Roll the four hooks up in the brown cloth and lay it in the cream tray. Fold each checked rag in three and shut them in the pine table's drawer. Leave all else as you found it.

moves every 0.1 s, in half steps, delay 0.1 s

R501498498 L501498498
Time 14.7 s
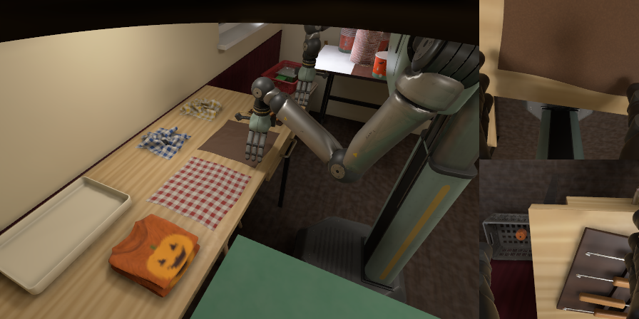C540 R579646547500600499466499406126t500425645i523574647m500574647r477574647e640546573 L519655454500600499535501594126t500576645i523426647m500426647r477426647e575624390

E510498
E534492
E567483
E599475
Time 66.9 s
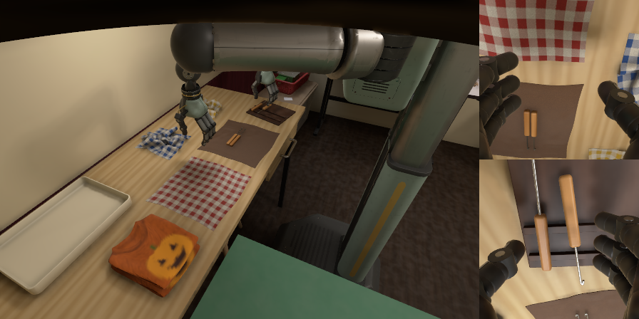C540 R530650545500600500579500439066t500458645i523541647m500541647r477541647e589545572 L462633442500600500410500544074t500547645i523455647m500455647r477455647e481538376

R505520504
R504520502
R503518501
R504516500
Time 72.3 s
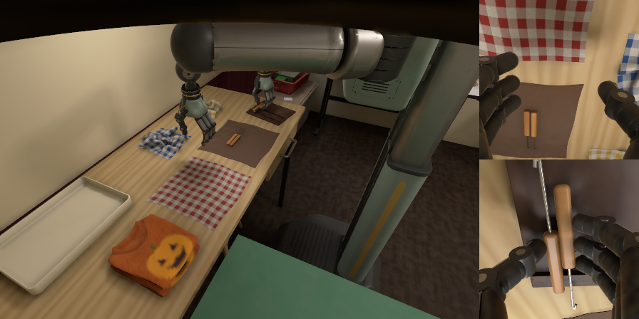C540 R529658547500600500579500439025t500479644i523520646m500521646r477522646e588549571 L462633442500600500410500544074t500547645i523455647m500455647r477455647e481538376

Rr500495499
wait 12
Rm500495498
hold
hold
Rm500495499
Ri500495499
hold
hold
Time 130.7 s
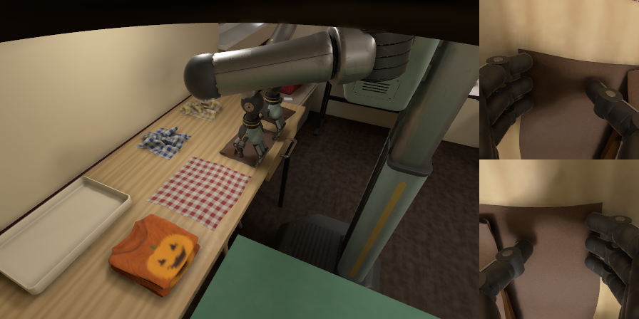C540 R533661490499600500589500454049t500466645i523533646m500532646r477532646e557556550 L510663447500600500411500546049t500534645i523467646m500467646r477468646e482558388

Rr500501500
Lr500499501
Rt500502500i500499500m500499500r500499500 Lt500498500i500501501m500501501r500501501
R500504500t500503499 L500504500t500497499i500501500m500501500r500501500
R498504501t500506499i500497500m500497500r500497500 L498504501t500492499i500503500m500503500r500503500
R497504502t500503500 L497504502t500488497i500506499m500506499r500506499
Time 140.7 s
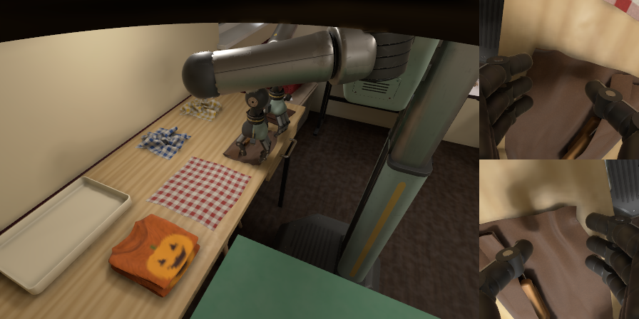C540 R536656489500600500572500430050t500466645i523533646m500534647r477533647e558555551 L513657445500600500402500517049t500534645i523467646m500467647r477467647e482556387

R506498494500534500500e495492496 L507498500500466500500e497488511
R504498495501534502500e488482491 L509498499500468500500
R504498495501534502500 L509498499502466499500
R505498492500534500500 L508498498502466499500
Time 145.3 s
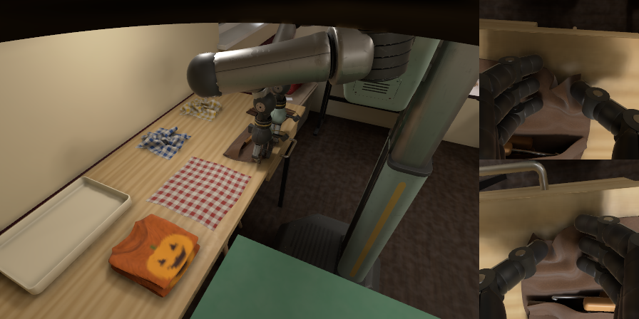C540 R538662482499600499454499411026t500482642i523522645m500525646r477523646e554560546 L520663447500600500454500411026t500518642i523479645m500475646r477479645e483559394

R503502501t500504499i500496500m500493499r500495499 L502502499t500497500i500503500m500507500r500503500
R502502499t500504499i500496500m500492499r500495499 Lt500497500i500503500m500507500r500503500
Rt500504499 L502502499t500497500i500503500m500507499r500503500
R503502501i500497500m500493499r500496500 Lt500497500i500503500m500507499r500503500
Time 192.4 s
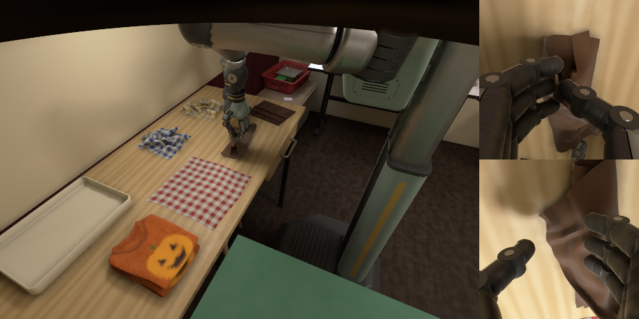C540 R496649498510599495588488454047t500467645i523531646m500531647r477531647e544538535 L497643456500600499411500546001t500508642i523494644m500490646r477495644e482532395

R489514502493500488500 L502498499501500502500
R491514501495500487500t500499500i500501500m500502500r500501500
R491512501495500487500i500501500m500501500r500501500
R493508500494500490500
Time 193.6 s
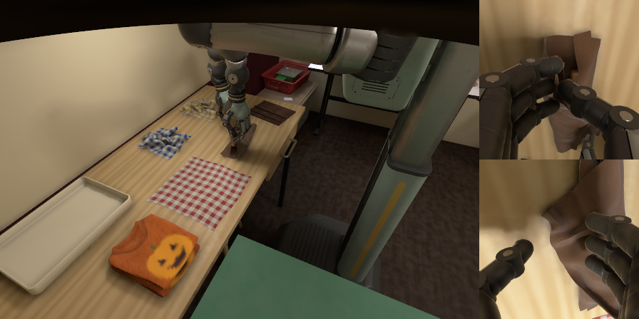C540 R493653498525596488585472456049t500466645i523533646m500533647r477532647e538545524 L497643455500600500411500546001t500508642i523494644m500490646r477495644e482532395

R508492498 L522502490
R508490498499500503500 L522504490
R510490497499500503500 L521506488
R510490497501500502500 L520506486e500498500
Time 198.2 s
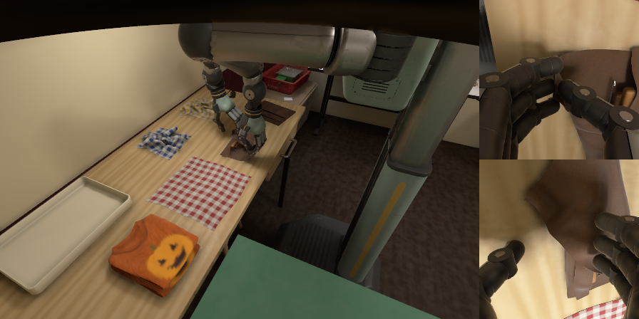C540 R492656486530594484584466457066t500458645i523541646m500541647r477541646e535550513 L511652447500600500411500546001t500508642i523494644m500490646r477495644e481539395

R512508481
R512506486
R513504487
R517502490
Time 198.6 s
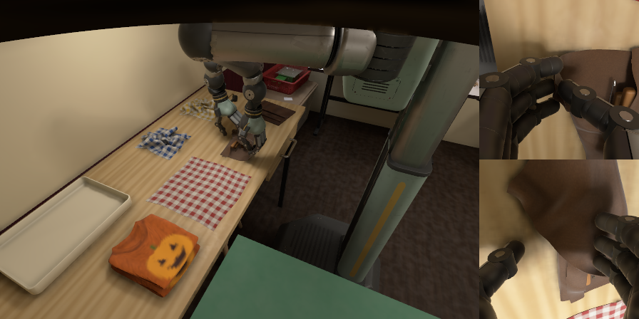C540 R494657483530594484584466457066t500458645i523541646m500541647r477541646e535550513 L511652447500600500411500546001t500508642i523494644m500490646r477495644e481539395

R521498492
R521498492
R522498494
R519500493
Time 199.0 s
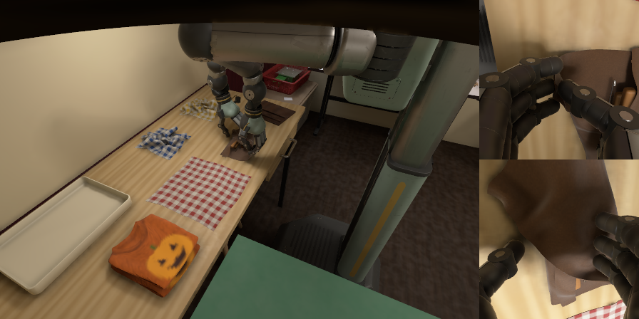C540 R497658481530594484584466457066t500457645i523541646m500541647r477541646e536550516 L511652447500600500411500546001t500508642i523494644m500490646r477495644e481539395

R514498496
R512498500
R510498506
R511496510
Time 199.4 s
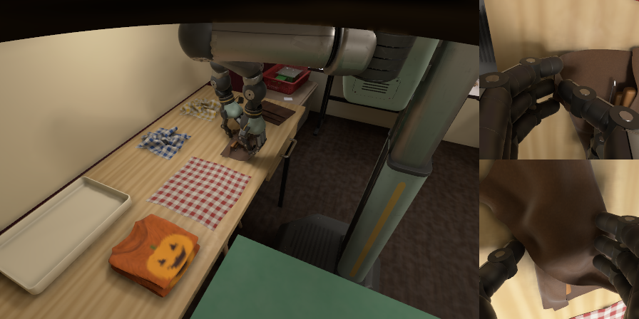C540 R500658480530594484584466457066t500457645i523541646m500541647r477541646e536550519 L511652447500600500411500546001t500508642i523494644m500490646r477495644e481539395

R511496514
R511496514
R511494514
R509490511
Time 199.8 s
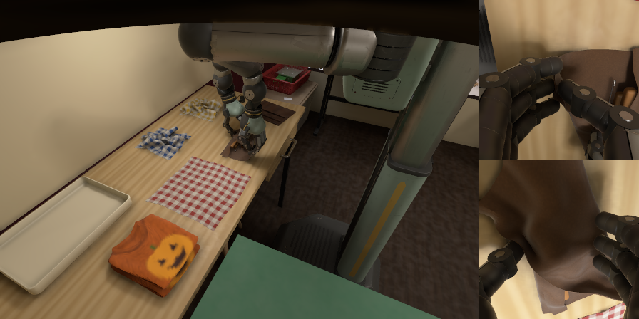C540 R502657483530594484584466457066t500457645i523541646m500541647r477541646e538549523 L511652447500600500411500546001t500508642i523494644m500490646r477495644e481539395

R508490509
R507488508
R508486505
R506486506
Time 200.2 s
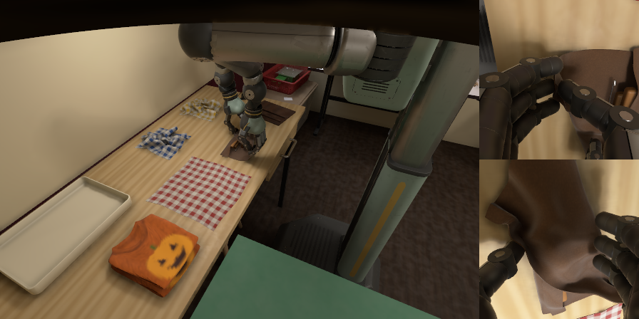C540 R503655485530594484584466457066t500457645i523541646m500541647r477541646e539548525 L511652447500600500411500546001t500508642i523494644m500490646r477495644e481539395

R506488506
hold
R504496500
hold
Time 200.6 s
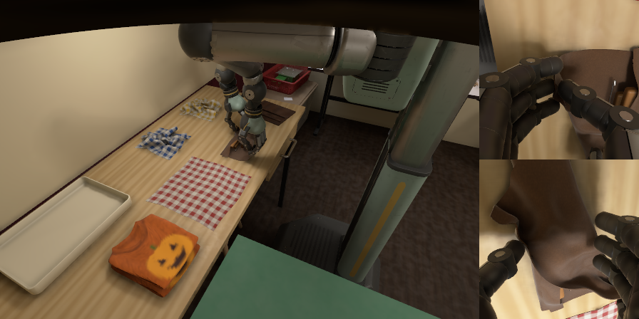C540 R504653486530594484584466457066t500457645i523541646m500541647r477541646e539546526 L511652447500600500411500546001t500508642i523494644m500490646r477495644e481539395

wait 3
R501498502t500501500i500499500r500499500
R499498503t500504500i500498500m500498500r500498500
R498500504t500501500m500499500
R498500504t500504500i500495500m500495500r500495500
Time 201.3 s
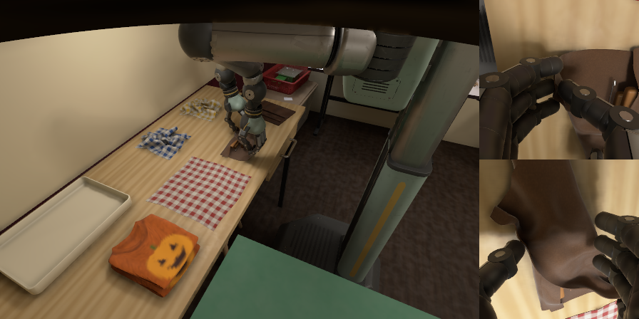C540 R504653486530594484584466457065t500458645i523540646m500541647r477540646e539546526 L511652447500600500411500546001t500508642i523494644m500490646r477495644e481539395

R498500504t500505500i500495500m500495500r500495500
R498500504i500495500m500495500r500495500
R498500504t500505500i500495500m500495500r500495500
R498500504t500505500i500495500m500495500r500495500
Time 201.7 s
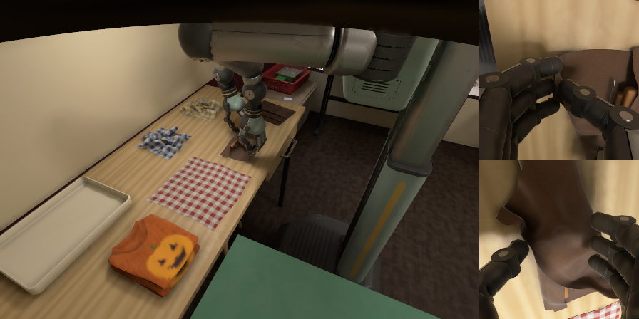C540 R502653487530594484584466457055t500463645i523535646m500536647r477535646e539547525 L511652447500600500411500546001t500508642i523494644m500490646r477495644e481539395

R498500504t500505500i500495500m500495500r500495500
R497500506501500502500t500505500i500495500m500495500r500495500
R497500506t500505500i500495500m500495500r500495500
R497502506t500505500i500495500m500495500r500495500
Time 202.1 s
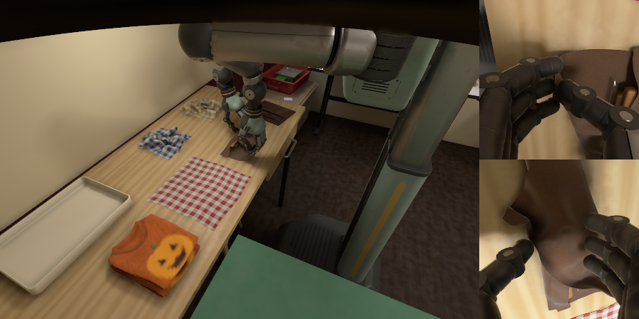C540 R501654488529594485584467457045t500468645i523530646m500530647r477530647e539547525 L511652447500600500411500546001t500508642i523494644m500490646r477495644e481539395

R498502504t500505500i500495500m500495500r500495500
R498502504t500505500i500495500m500495500r500495500
R498500504t500505500i500495500m500495500r500495500
R498502504t500505500i500495500m500495500r500495500
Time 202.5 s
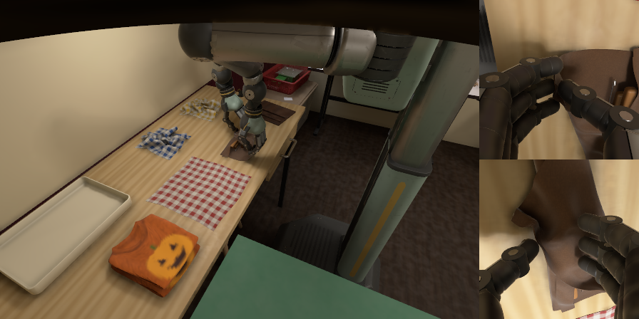C540 R500655489529594485584467457034t500473645i523524646m500525647r477524647e538547524 L511652447500600500411500546001t500508642i523494644m500490646r477495644e481539395

R499502503501500502500t500505500i500495500m500495500r500495500
R499502503t500505500i500495500m500495500r500495500
R500502504501500502500t500505500i500496500m500495500r500496500
R502506503502500503500t500502500i500499500m500499500r500499500
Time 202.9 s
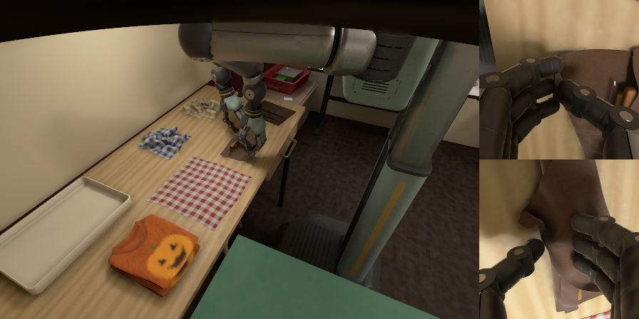C540 R499655490529595485584468457025t500477645i523519646m500520647r477519647e538548524 L511652447500600500411500546001t500508642i523494644m500490646r477495644e481539395

R501508502503500505500t500506498i500498499m500497499r500497499
R501508502t500502500i500498500m500497500r500497500
R501508502502500503500t500501500i500500501m500499500r500499500
R503506501503500505500t500503499i500498500m500498500r500499500
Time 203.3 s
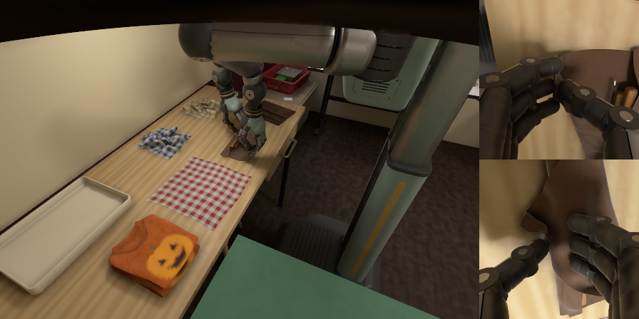C540 R499657490527595487585470456017t500482644i523517646m500517646r477516646e538548524 L511652447500600500411500546001t500508642i523494644m500490646r477495644e481539395

R503504501t500508498i500496499m500496499r500497499
Rt500510496i500494498m500495498r500495498
R503498501t500509497m500495498
Ri500496499m500496499r500496499
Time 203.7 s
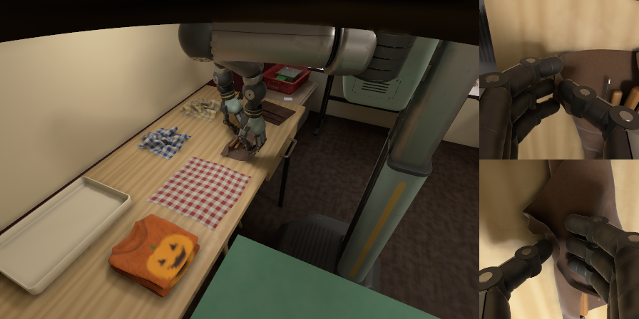C540 R499658491525596488585473456007t500488642i523513645m500512645r477513645e539549525 L511652447500600500411500546001t500508642i523494644m500490646r477495644e481539395

hold
Rt500502500m500498500
hold
Rt500499502i500500501m500500501r500500501
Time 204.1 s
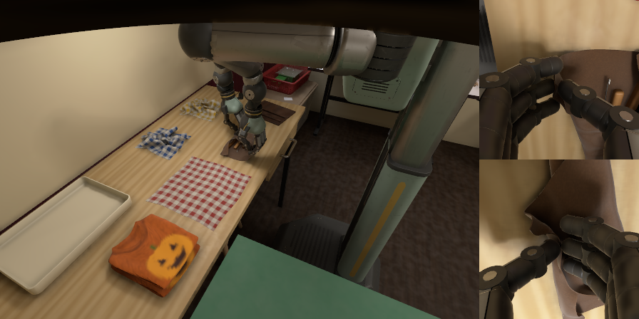C540 R499658491525596488585473456000t500492641i523510645m500510645r477510644e539549525 L511652447500600500411500546001t500508642i523494644m500490646r477495644e481539395

Rt500497502i500501501r500501501
Rm500501501
Rr500500501
Rt500494502i500504501m500504501r500504501
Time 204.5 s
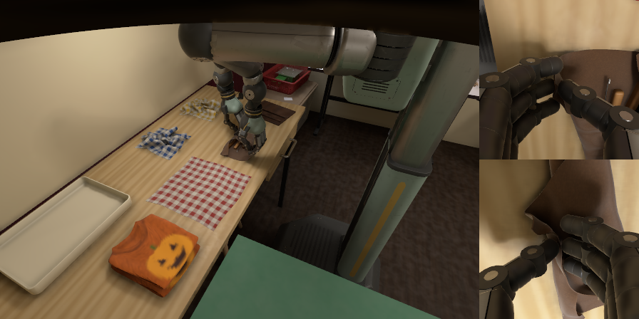C540 R499658491525596488585473456002t500490643i523510646m500510646r477510645e539549525 L511652447500600500411500546001t500508642i523494644m500490646r477495644e481539395

Rt500496502i500502501m500502501r500502501
hold
Rt500499501m500499500
Rt500501500
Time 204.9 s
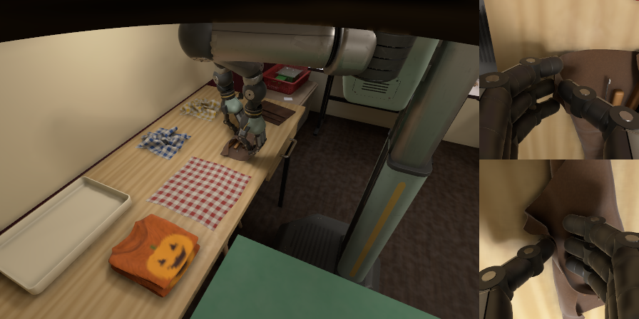C540 R499658491525596488585473456009t500486645i523513646m500512647r477513646e539549525 L511652447500600500411500546001t500508642i523494644m500490646r477495644e481539395

Rt500506498i500497499m500497499r500497499
Rt500510496i500495498m500495498r500495498
Rt500510496i500495498m500494498r500495498
R500498500i500496499r500496499
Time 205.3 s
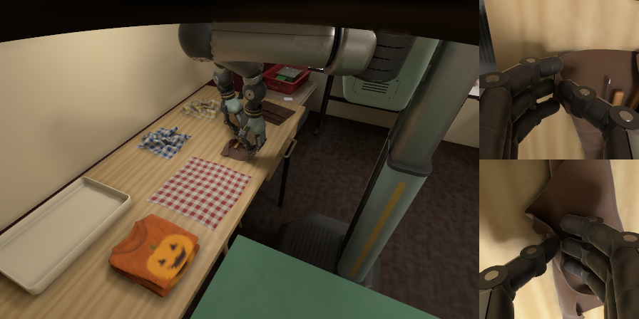C540 R499658491525596488585473456000t500492643i523510645m500509646r477510645e539549525 L511652447500600500411500546001t500508642i523494644m500490646r477495644e481539395

Rt500505498
Ri500498500m500497499r500498500
Ri500498500r500498500
Rm500496499
R503498501t500504499
R504492502499500503500m500495499r500499500
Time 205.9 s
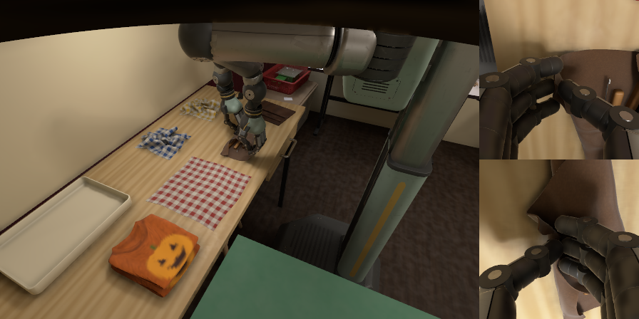C540 R498658491525596488585473456000t500495642i523506645m500509646r477506645e539549525 L511652447500600500411500546001t500508642i523494644m500490646r477495644e481539395

R504484502500500504500i500499500
R505478501503500505500r500499500
R507476500503500505500t500504498i500498500m500494498r500499500
R506476503503500505500t500505498r500499500 L502498499
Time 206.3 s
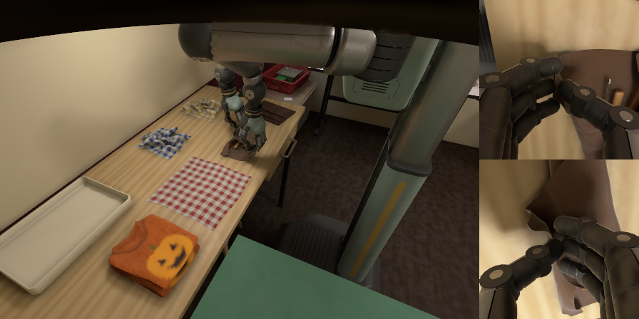C540 R499654491521597489586476456000t500495642i523505645m500509647r477505645e540545529 L511652447500600500411500546001t500508642i523494644m500490646r477495644e481539395

R506474503503500505500r500499500e504478511
R512476500504500507500m500493498r500499500e506478515
R514478501504500507500r500499500e508480518
R520480498502500508500t500505498r500499500
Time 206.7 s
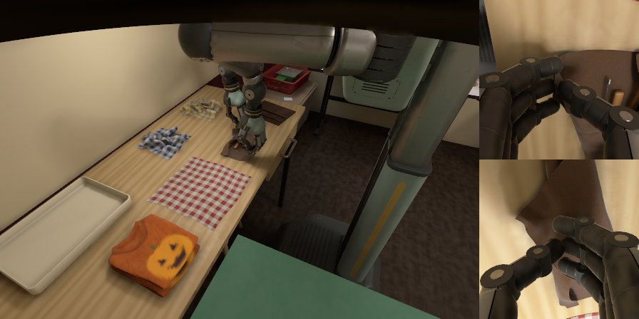C540 R501649491516598492587482455000t500496642i523504645m500509647r477504645e542540532 L511652447499600500411500546001t500508642i523494644m500490646r477495644e481539395

R522478498503500510500t500504499
R524478497505500509500t500498501i500503501m500497499r500503501
R526482496504500507500
R523484496504500507500
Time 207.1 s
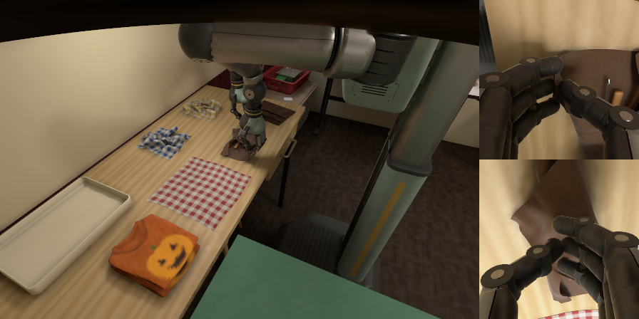C540 R505646491510599495588488455000t500495643i523504645m500509647r477504645e545537537 L511652447499600500411500546001t500508642i523494644m500490646r477495644e481539394

R520486498504500507500i500501501r500501501
R514490496m500496499
R506496499499500503500t500501500
Rm500497499
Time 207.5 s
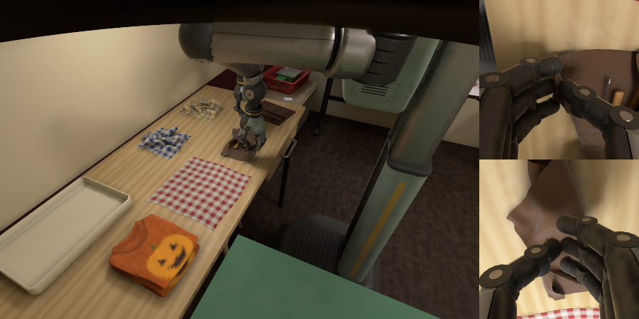C540 R508643491506600497589493454000t500493644i523506646m500508647r477506646e547535539 L511652447499600500411500546001t500508642i523494644m500490646r477495644e481539394

R503500501500500500500
hold
R502498499
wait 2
R499500498499500498500
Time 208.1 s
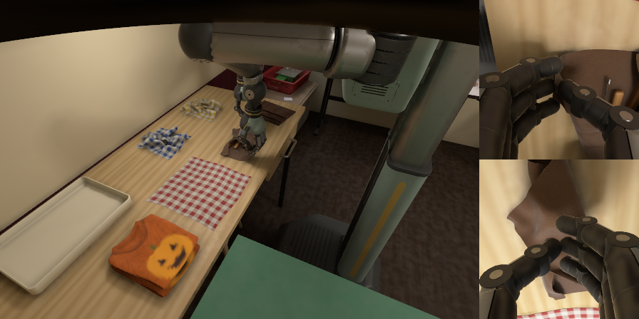C540 R508643491506600497589493454000t500493644i523506646m500508647r477506646e547535540 L511652447500600500411500546001t500508642i523494644m500490646r477495644e481539394

R494504497497500495500t500501500
R491506496497500495500t500496500i500503500m500501499r500503500
R491506496497500495500t500497501
R491506496497500495500t500493501i500506500m500504499r500506500
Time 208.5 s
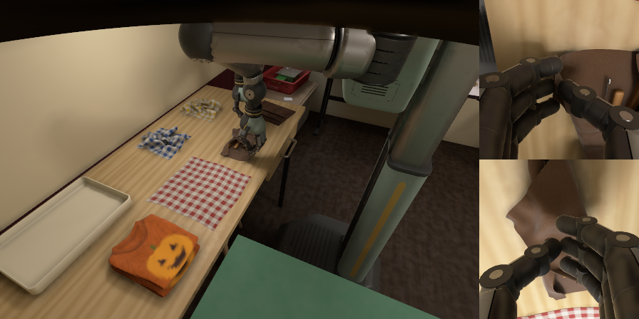C540 R506645490509599495588489455000t500492644i523507646m500508647r477507646e546537538 L511652447500600500411500546001t500508642i523494644m500490646r477495644e481539394

R490508494497500495500t500497501i500502500m500501500r500502500
R487508494497500495500t500494500i500505500m500505500r500505500
R487508494497500495500t500497500i500502500m500502500r500502500
R487508494497500495500t500495500i500505500m500505500r500505500
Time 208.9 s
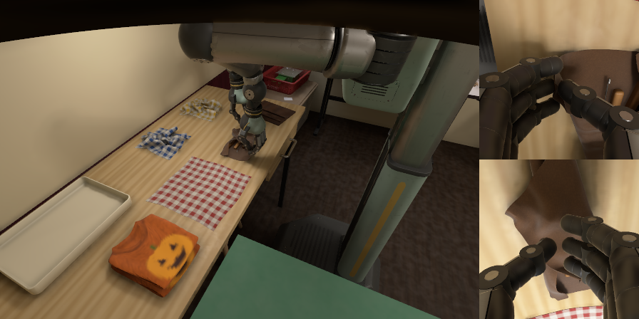C540 R503646489514599492588484455006t500487645i523511646m500511646r477511646e543539534 L511652447499600500411500546001t500508642i523494644m500490646r477495644e481539394

R485510495497500495500t500498500i500502500m500502500r500502500
R485510495497500495500t500495500i500505500m500505500r500505500
R485508495499500494500t500498500i500502500m500502500r500502500
R487510494499500494500t500495500i500505500m500505500r500505500
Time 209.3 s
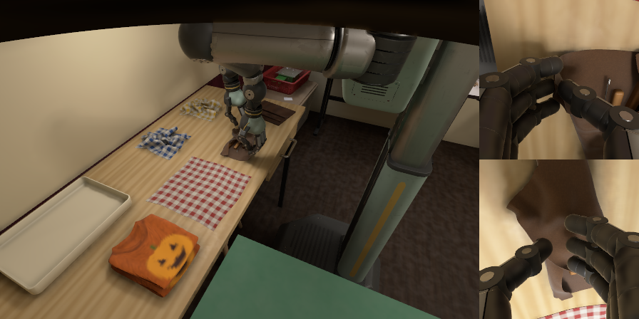C540 R500649488518598490587480455013t500484645i523515646m500514646r477515646e541541531 L511652447499600500411500546001t500508642i523494644m500490646r477495644e481539394

R487510494497500495500t500498500i500502500m500502500r500502500
R488508495497500495500t500495500i500505500m500505500r500505500
R485508495497500495500t500498500i500502500m500502500r500502500
R487508494497500495500t500495500i500505500m500505500r500505500
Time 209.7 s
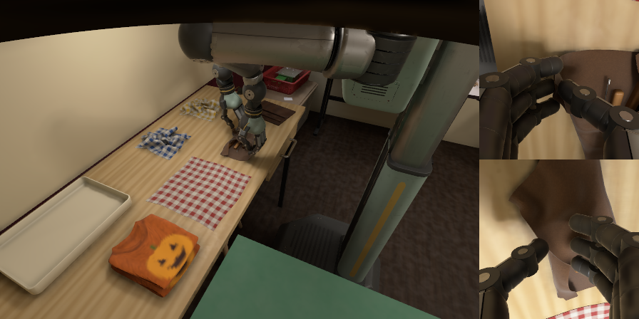C540 R496651487523597488586474456022t500480645i523519646m500519646r477519646e538544523 L511652447499600500411500546001t500508642i523494644m500490646r477495644e481539394

R490508494497500495500t500498500i500502500m500502500r500502500
R491506496497500495500t500495500i500504500m500505500r500505500
R491506496497500495500t500498500i500501500m500501500r500501500
R492506498497500495500t500495500i500504500m500504500r500504500
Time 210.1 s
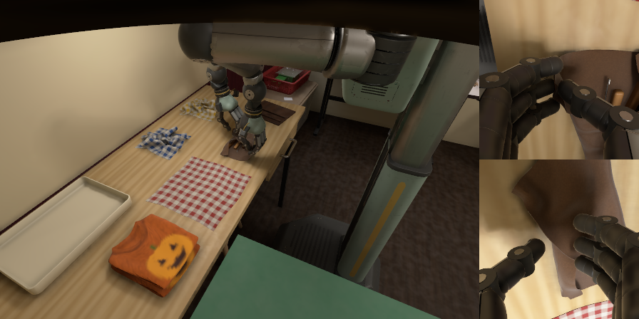C540 R494653485527595486585470456028t500477645i523522646m500522646r477522646e536547518 L511652447500600500411500546001t500508642i523494644m500490646r477495644e481539394

R494504497497500495500t500492500i500507500m500507500r500507500
Rt500490500i500510500m500510500r500510500
Rt500488500i500512500m500512500r500512500
Rt500490500i500510500m500509500r500509500
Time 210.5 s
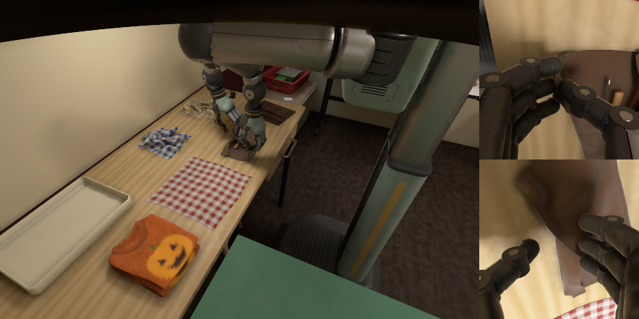C540 R492654485530594484584466457044t500469645i523530646m500530647r477530646e534549513 L511652447500600500411500546001t500508642i523494644m500490646r477495644e481539394

Rm500506500
hold
hold
R506504499
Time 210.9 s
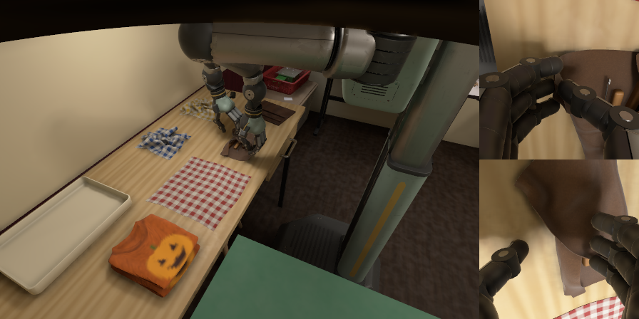C540 R492654485530594484584466457059t500461645i523538646m500537646r477537646e534549513 L511652447500600500411500546001t500508642i523494644m500490646r477495644e481539394

R510508494
R516512491
R518512492
R518510492
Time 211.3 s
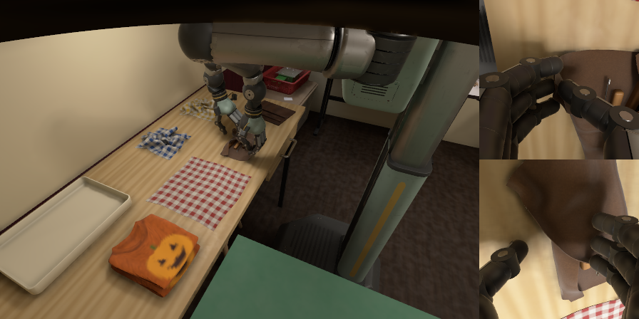C540 R494656483530594484584466457059t500461645i523538646m500538646r477537646e535550514 L511652447500600500411500546001t500508642i523494644m500490646r477495644e481539394

R518506492
R519502493
R520500495
R520498498
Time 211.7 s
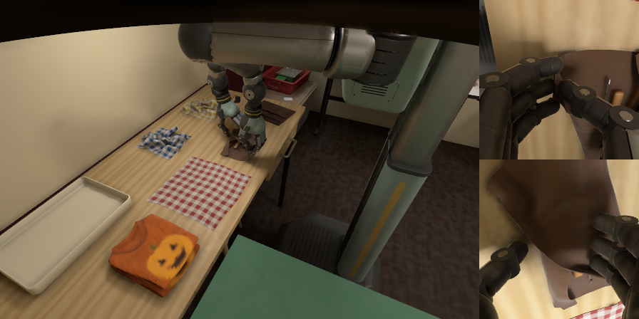C540 R497658482530594484584466457059t500461645i523538646m500538646r477537646e536551516 L511652447500600500411500546001t500508642i523494644m500490646r477495644e481539394

R517498502
R515498505
R512498509
R512498516
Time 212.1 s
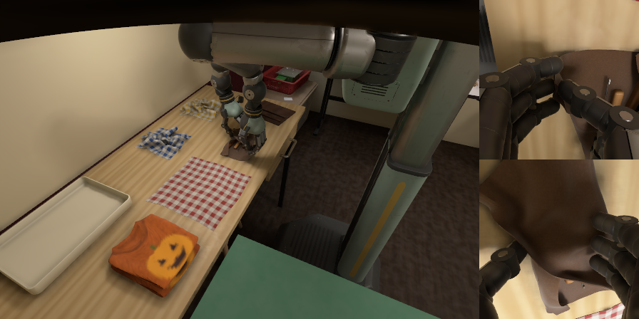C540 R500658483530594484584466457059t500461645i523538646m500538646r477537646e537550521 L511652447500600500411500546001t500508642i523494644m500490646r477495644e481539394

R513498518
R513498518
R512496516
R511494514
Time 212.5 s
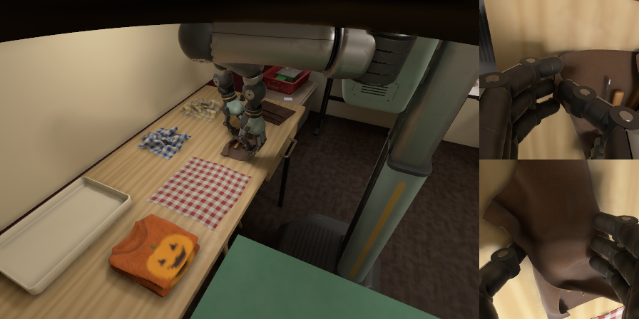C540 R502658486530594484584466457059t500461645i523538646m500538646r477537646e538550524 L511652447500600500411500546001t500508642i523494644m500490646r477495644e481539394

R511494514
R512494512
R512492509
R512490509
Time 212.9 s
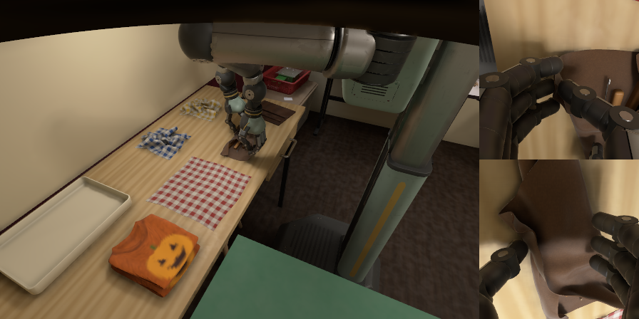C540 R504657489530594484584466457059t500461645i523538646m500538646r477537646e540549527 L511652447500600500411500546001t500508642i523494644m500490646r477495644e481539394

R511490507
R513492502
R516492500
R517492497
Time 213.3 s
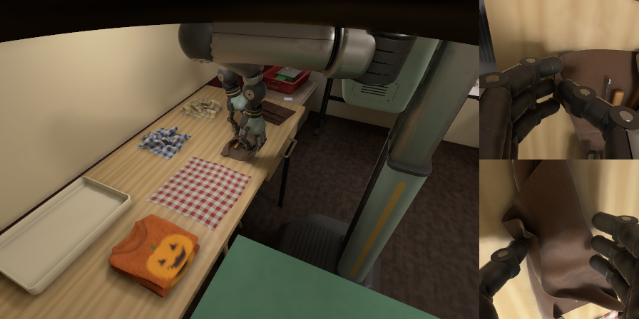C540 R506655490530594484584466457059t500461645i523538646m500538646r477537646e541547530 L511652447500600500411500546001t500508642i523494644m500490646r477495644e481539394

R520492495
R522494494
R522496494
R522498494
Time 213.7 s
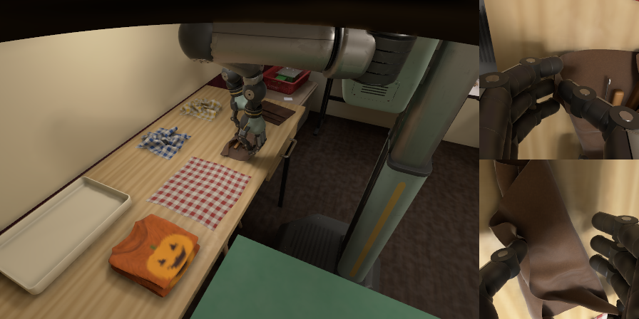C540 R510654489530594484584466457059t500461645i523538646m500538646r477537646e543546533 L511652447500600500411500546001t500508642i523494644m500490646r477495644e481539394

R524500493
R524500490
R524500490
R524500490
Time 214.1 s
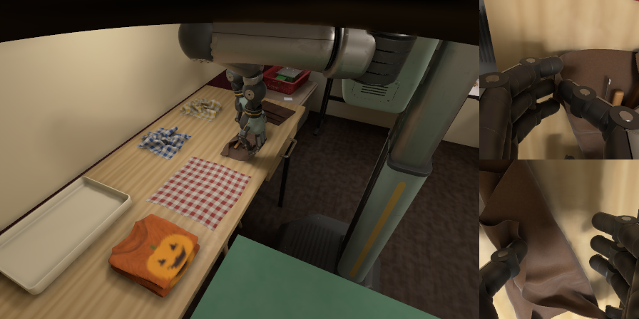C540 R516654487530594484584466457059t500461645i523538646m500538646r477537646e545547537 L511652447500600500411500546001t500508642i523494644m500490646r477495644e481539394

R523498491
R521498492
R518500494
R511500496
